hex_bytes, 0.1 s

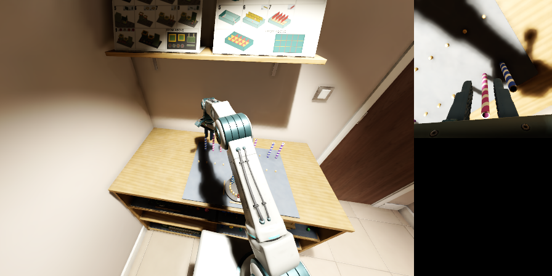R 13 574 659, 1 100 0, -77 1 64, 28. Base. Camera 1549, 0 66 75, 100 0 0

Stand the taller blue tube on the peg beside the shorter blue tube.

7B989E8248037FE7D5BFC800800800
